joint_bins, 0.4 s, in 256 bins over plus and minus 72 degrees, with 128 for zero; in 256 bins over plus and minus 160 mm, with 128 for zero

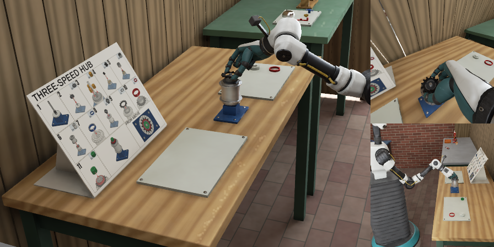R joints 32 -4 95 -32 -77 83, 624 -282 145, 63 16 -76, 25 -97 1, 33, tips 15 14 124, 15 78 125, 6 45 63, -10 43 56, -22 42 51. Torso joints 307. Base. Camera 751 1228 735, 2 -89 -45, -100 1 -6

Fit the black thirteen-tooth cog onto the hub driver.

128 128 127 128 128 128 46 128 128 128 128 128 128 128 128 128 128 128 128 128 128 128 128 128 128 128
